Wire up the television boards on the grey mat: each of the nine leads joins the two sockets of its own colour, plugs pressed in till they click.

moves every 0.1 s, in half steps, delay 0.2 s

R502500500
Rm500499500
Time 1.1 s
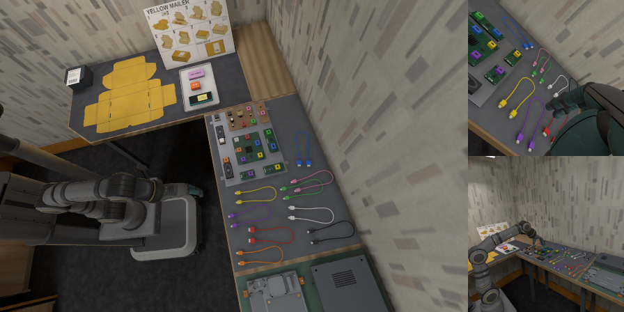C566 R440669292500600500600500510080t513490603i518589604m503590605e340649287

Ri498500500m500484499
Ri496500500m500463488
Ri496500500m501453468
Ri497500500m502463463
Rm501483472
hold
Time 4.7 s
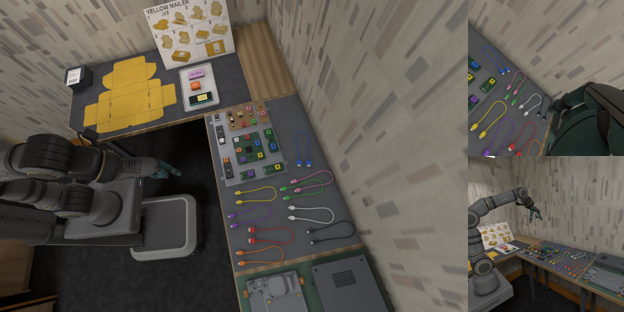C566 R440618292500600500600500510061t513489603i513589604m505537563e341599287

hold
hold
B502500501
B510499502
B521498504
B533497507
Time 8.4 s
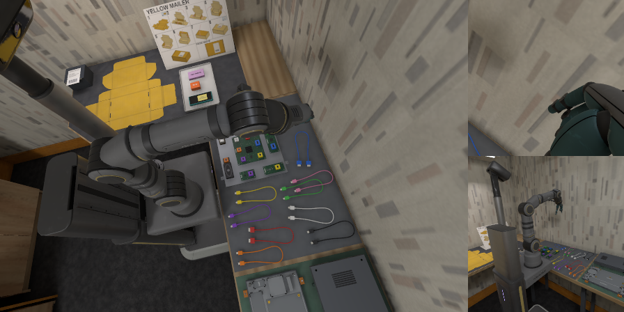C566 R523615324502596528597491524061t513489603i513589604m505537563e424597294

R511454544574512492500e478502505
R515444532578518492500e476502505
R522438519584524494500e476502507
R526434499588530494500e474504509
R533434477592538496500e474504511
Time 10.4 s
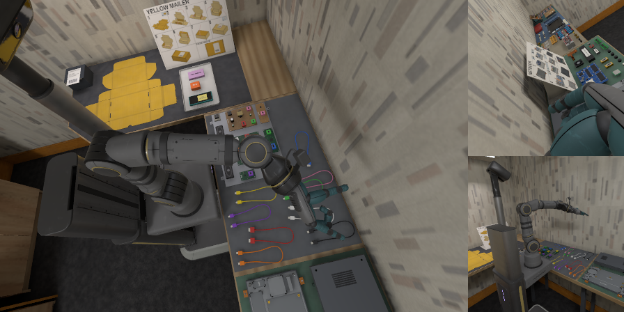C566 R541618266593536493482527405061t513489603i513589604m505537563e422597298

R463610445469482619500
R457600453477480615500
R455588461487478610500
R453578469495476602500e557512477
R451568475502476594500
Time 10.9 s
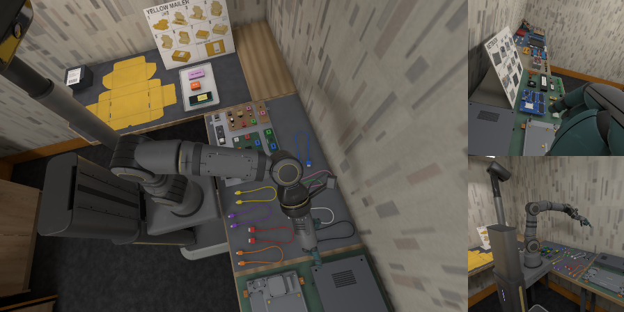C566 R533642253539590482487486402061t513489603i513589604m505537563e437597295

R451558479506478586500
R454550485508480578500
R460540489510482568500
R466534491513484558500
R470524493511486548500
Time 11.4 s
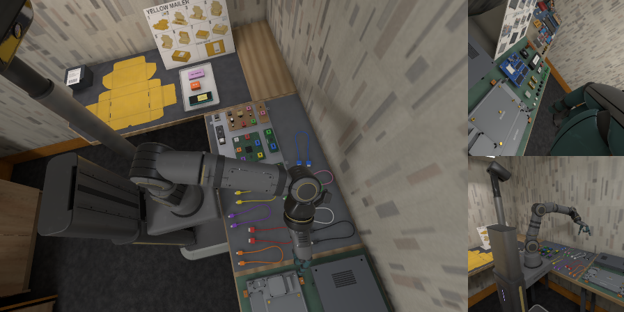C566 R522655249482597485511487402061t513489603i513589604m505537563e447599291

R476520495511490538500
R484512498507492526500
R490508498506496516500
hold
hold
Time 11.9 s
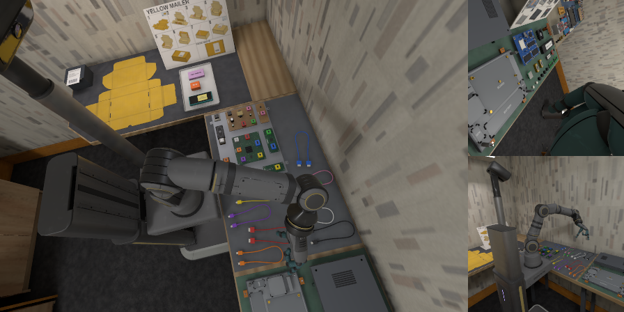C566 R516659248456589489522498402061t513489603i513589604m505537563e452601289

hold
hold
R508498502t500503501i500497501
R516500502t500509501i500492501
R532512507t500511501i500489501
R548528511t500512500i500488500
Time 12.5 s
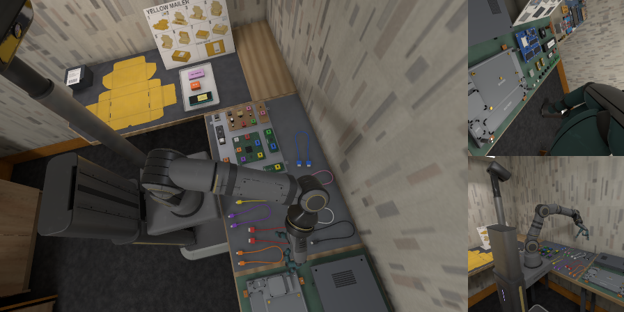C566 R515659248454588489522500402059t513491604i513587604m505537563e452602288

R564556516t500511500i500488500
R576578518t500512500i500487500
R584598518t500514500i500487500
R586608518t501516499i501486499m501500499
R584614520500500500500t500499500i500499500
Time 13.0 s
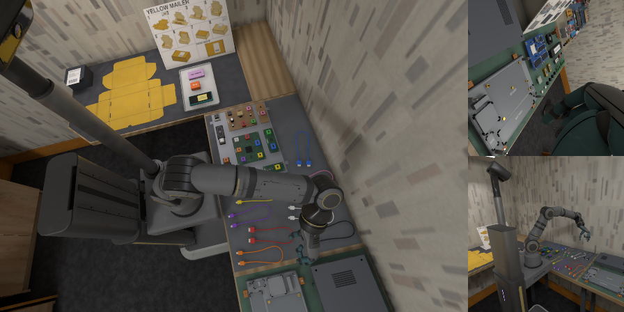C566 R526668251454588490522500402031t513509605i513568605m505537563e461607286

R582616520t499500500i499499500
R580618520t500510498i500489498
R576620518t503531490i504469489m500500498
R568618516500498500500t500501500i500500501m500500501
R560612514i499512503
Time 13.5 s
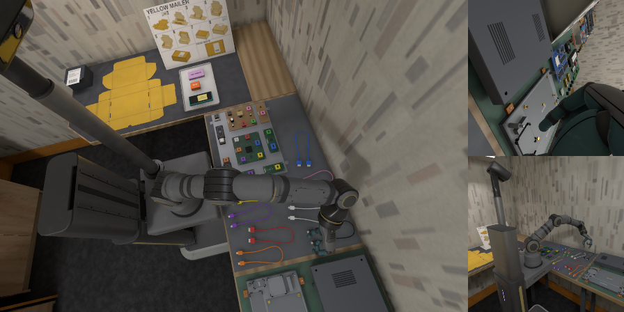C566 R543690254453588490522500402012t513521604i513555604m506537562e480623285

R546598511
R534582509
R520558505i500503500
R510538502
Rt500499500
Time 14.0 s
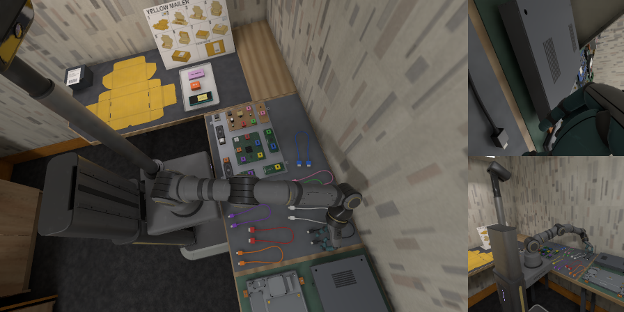C566 R553710257453588489522500403017t513519604i513560606m506537563e491645287

hold
hold
hold
hold
R496518496t500503500i500497500
R494538494502502498500t500505500i500495500
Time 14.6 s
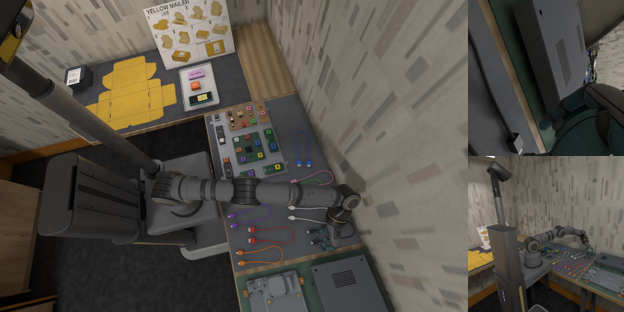C566 R554714257453588489523500403018t513518604i513561605m506537563e492649288

R492546492i500495500
R494538496t500504500i500495500
R496524498t500504500i500495500
Ri500494500
Rt500503500i500494500
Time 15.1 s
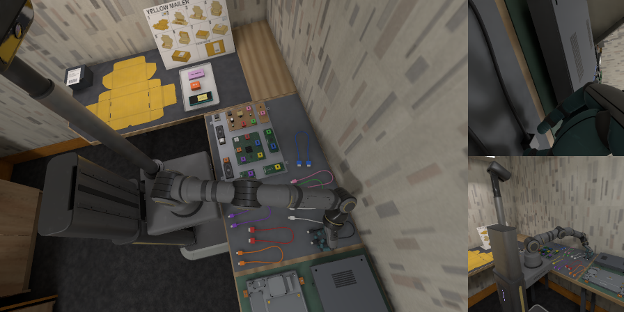C566 R553720256454588490522501402010t513523604i513555606m506537563e492651287

Rt500504500i501494500
Rt500504500i501494500
Rt500501500i501496499
Rt500506498i501492497m500500498
Rt501511496i502488495m500500497
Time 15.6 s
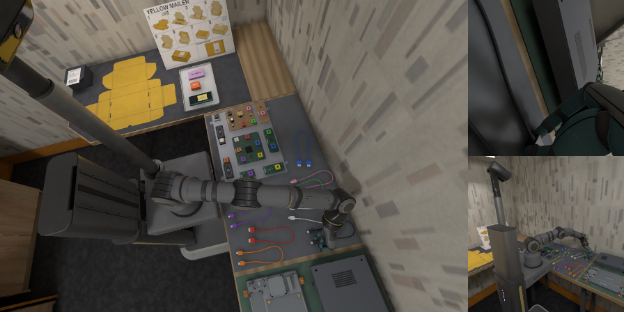C566 R553721256454588490522501402004t513526605i513549606m506537563e492652287

Rt501513496
Rt501514496i502488496m500500497
R500496500t501507498i501493498m500500497
R500488500t501506498i501494498
R498472500t501506499m500500497
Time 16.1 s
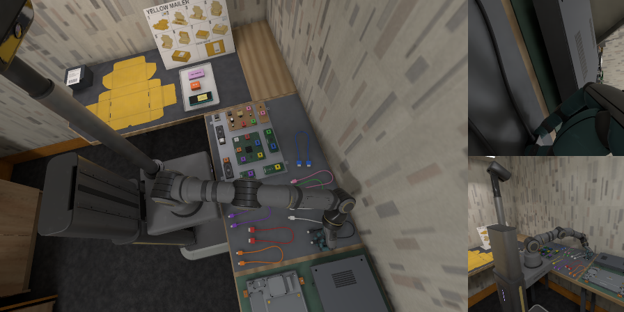C566 R552721256454588490522501402003t513527604i514548606m506537559e492652287

R498452500500500498500
R494428504502500494500
R490404506502500490500
R484382510504500484500
R480368513505500480500
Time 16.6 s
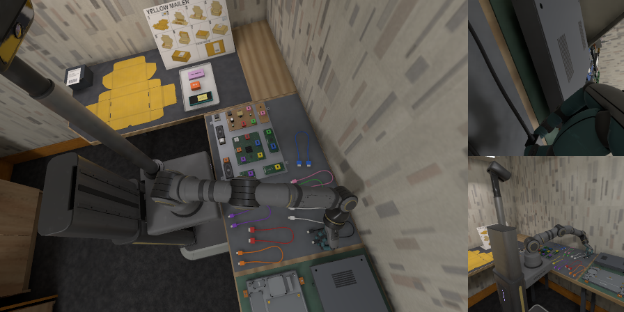C566 R552714256456589491522501402004t513526605i514548606m506537556e491647287

R476360517505502478500t502508498i501493498
R474358517505502478500t501509497i501492497m500500499e430392506
R473358521507502476500t501510497i501490497m500501498e428402510
R475358523507500476500t501511496i501489496
R477358529507500476500t501512496i502488495m500501498
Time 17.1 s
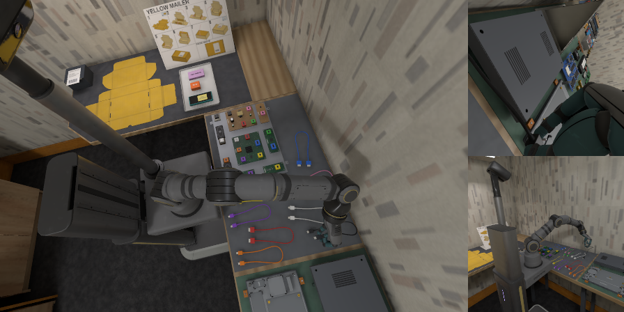C566 R549688259469595494522501402004t513526605i513548606m506537555e481624285

R477360537505500476500t501513496i502487495
R479370549505502476500
R482388562505502476500
R486412574507500476500t502511497i502490497
R488440586507500478500t501507498i501493498
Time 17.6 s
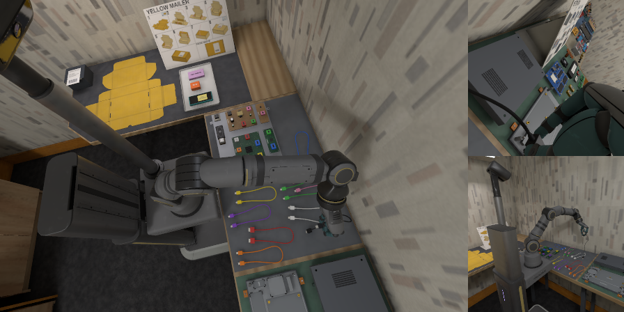C566 R545661267485599497521500402004t513527604i513548605m506538553e466609288

R490462598507500476500t501505499i501494498m500499501
R491480610505500476500
R491488620505500476500m500499502
R491492628505500476500
R491494634507500476500
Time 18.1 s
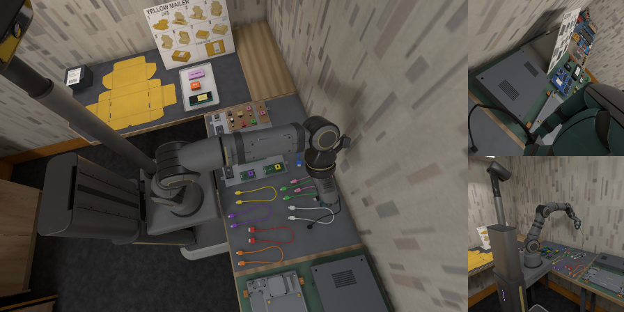C566 R543651285502600501521500402004t513526605i513548606m506537554e457603293

R488494640507500476500
R486496640507500476500
R482498642507502476500
R478500639507502476500
R474502639507500476500
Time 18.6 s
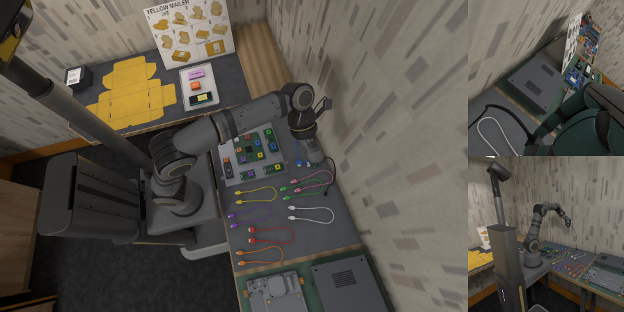C566 R541649312518598504521500402004t513526605i513548606m506537555e454602299

R470504639507500476500
R466506639507500476500
R464506639507500474500
R462506639507500474500
R461506637507500474500
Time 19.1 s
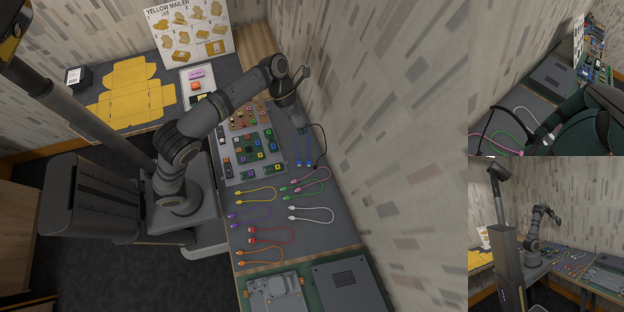C566 R536650340534594508521501402004t513526605i513548606m506537555e456604306

R459506637507500476500
R459506633507500476500
R459506625507500476500
R459508615505500476500
R457512603505500476500
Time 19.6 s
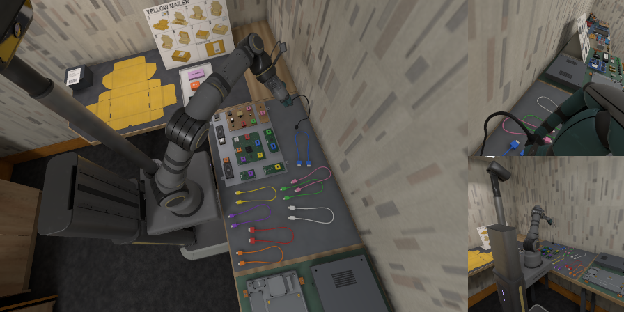C566 R529651368550586511521501402004t513526605i513548606m506537555e459609318

R456520591505500478500
R454528579505500478500
R450540565504500482500
R447550553504500484500
R439556540504500484500
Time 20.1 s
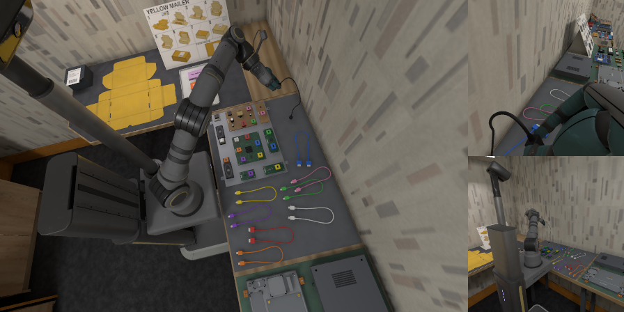C566 R521654387563577513520500402004t513526605i513548606m506537555e459616331

R431560530504500484500
R421562522504500484500
R414564518504500482500
R406566516505500480500t500507498
R400568515505500478500
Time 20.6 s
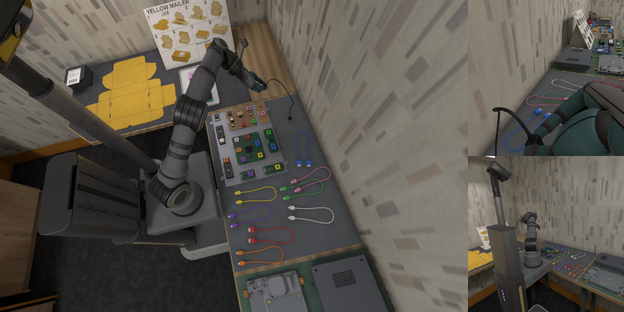C566 R508665395571569515521501402004t513526605i513548606m506537555e456619337

R396570515505500476500
R392572515505500476500
R392574517507500476500e447538551
R393578519507500478500e433546554
R399584519505502480500e427556556
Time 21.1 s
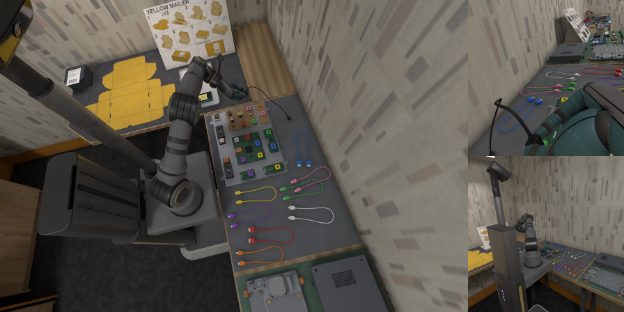C566 R488679399581556517521500402004t513526604i513549606m506537555e450623344

R410594518504502486500e437568554
R426600514502500490500
R446602511
R464594505
R480578501
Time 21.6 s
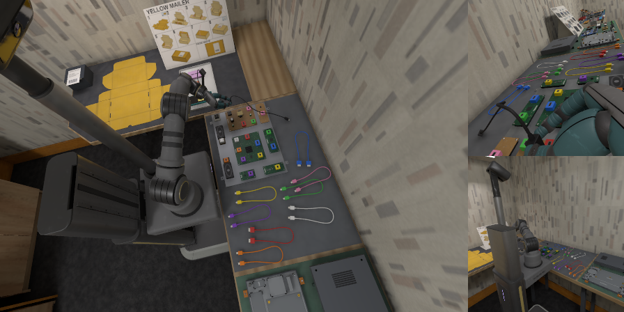C566 R470696403587546518520501402004t513526604i513549606m506537555e437634354

R492556500
R498538498
R500522498
hold
hold
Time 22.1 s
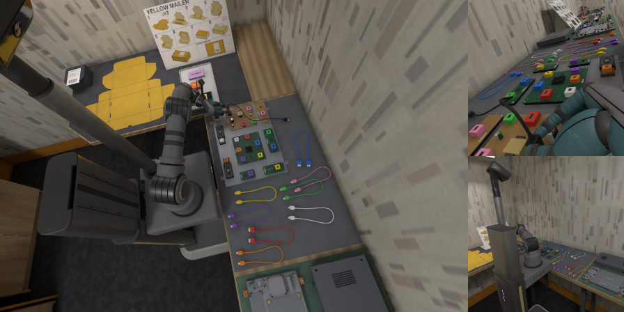C566 R466710403587545519520501402004t513526604i513549606m506537555e435645359

hold
R502498500
hold
hold
R504504500498502496500
R504510500494504490500
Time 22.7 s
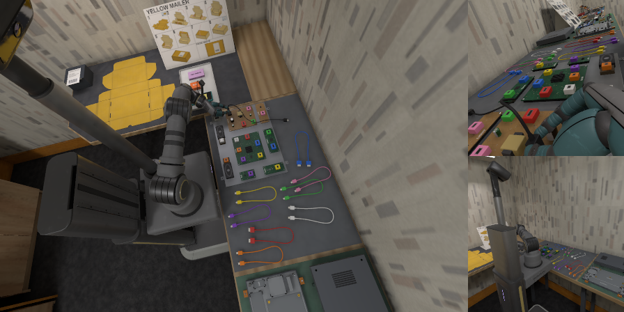C566 R466711404587546519521501402004t513526604i513549606m506537555e434646359

R504514500
R502512500e486526508
R502510500e484512504
R502508500e484506502
hold
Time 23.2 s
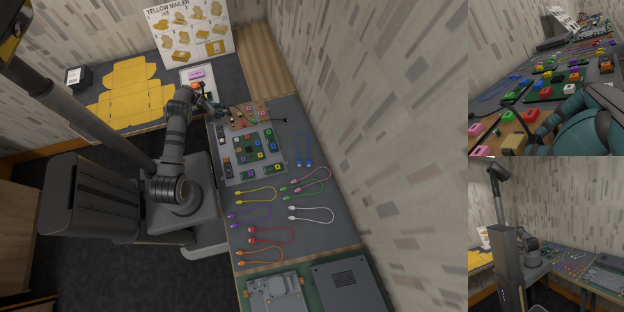C566 R466712404589542516519497402004t513526604i513549606m506537555e433650360

R502504498
Rt500508498i501493498
Rt500509498i501491498m500500499
Rt500510497i501490497
Rt500510497i502488496m500501498
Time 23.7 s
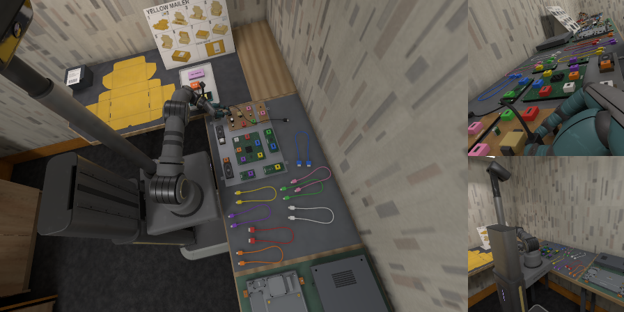C566 R466713404589542516519497402004t514527604i513549606m506537555e431650360

Rt500511496i502487495
R502500498496498506500t501518493i504481491
R502500500492496516500t502524490i505476488
R504500500487492526500t502525489
R506500502483490534500i505476488
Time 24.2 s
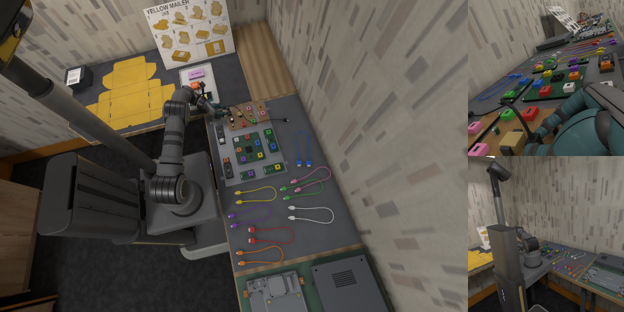C566 R466713404589543516519497402003t514527604i513548606m506538553e431650360

R508500500483490536500
R510500502487492538500
R506502500489496538500
R498502498491498540500
R494504498491500540500
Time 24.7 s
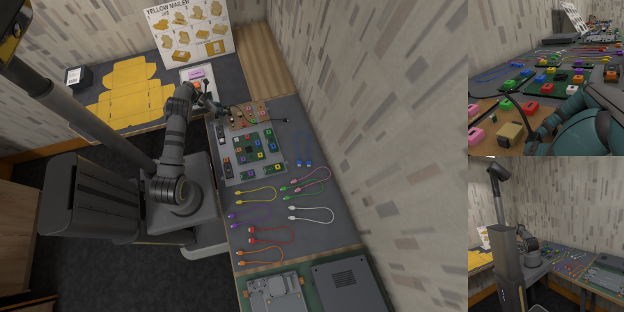C566 R467713404577562515526492404002t515528604i513548606m506538553e435645359

R494504498491500540500
R498506500493500534500t499523490i505475487
R506506502
R508506502
hold
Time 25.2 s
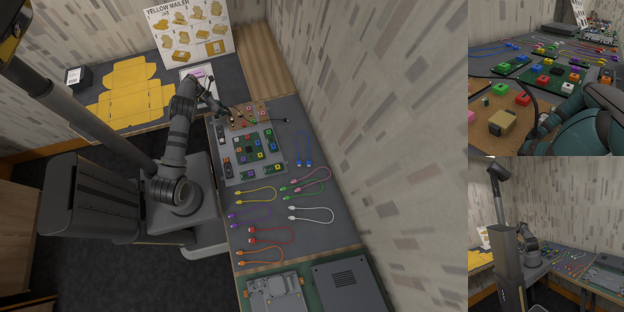C566 R466714404560580511528493404002t517529604i513548606m506538553e440641357

Rt497523490
hold
hold
R504510502496498502500t498528486i506468481
R506512502492498500500t499530485i507467480
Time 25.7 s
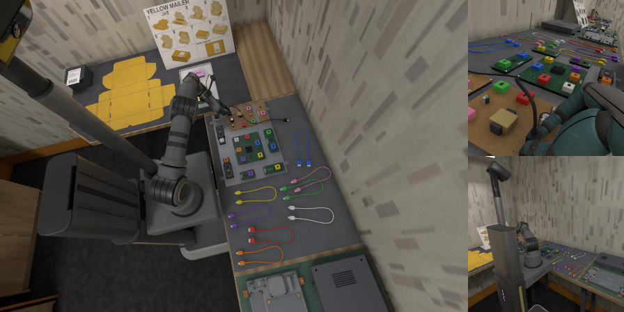C566 R467714404557581511528494404002t516529604i513549606m506538553e442641356

R502514502488498500500
R498514502488498500500
R496516502490498500500
R496518500
R502518500
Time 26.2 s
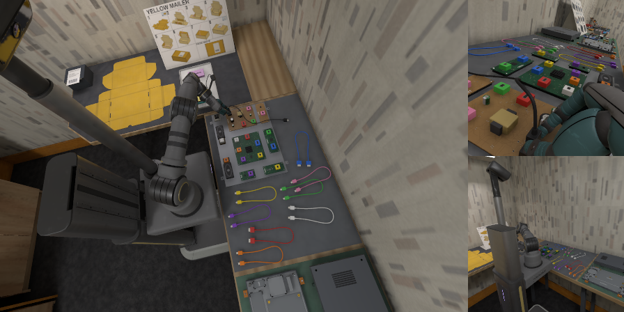C566 R466714404558581507528488405001t516529604i513549606m506538553e441643357

R506518502
R508514502
hold
Rt498529485i507466479
Rt502530485i507467480
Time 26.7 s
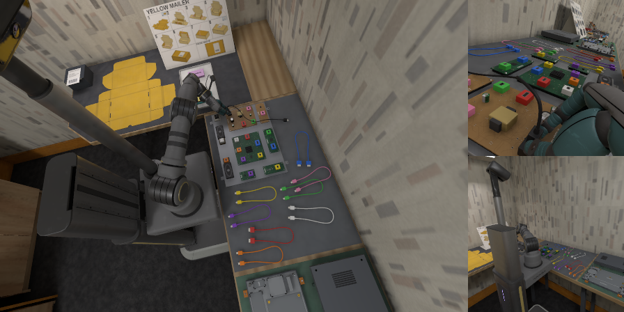C566 R466715404558581506529486405001t515529604i513549606m506538553e440645358

hold
hold
R504504500t499516494i503481492
R502496498500502500500t499500500i500499500
R502492498502504500500t499499500i499501500
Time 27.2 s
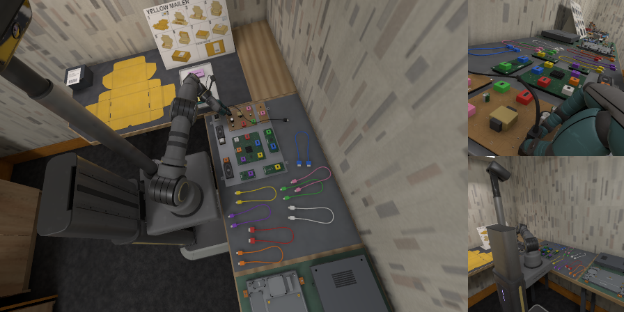C566 R466715404558581506529486405001t517530604i513549606m506538553e440645358

R504486498504506500500t499498500
R504480500508508502500t499498499i499501499
R504474500510510502500t500498499i500502499
R504474500510510502500t500497499i500503499
R504478500508510502500t500498500
